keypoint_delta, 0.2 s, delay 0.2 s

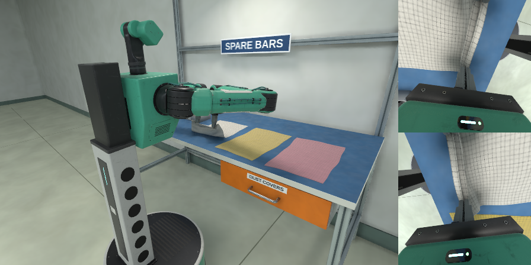R 69 444 1272, -12 98 -13, 68 18 71, 2. L -31 445 1371, -12 98 -13, -67 -18 -72, 2. Base. Camera 1332, -2 36 93, 100 5 0

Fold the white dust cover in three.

R536496537495498494488498487 L535496537488496488494500494 B500500500
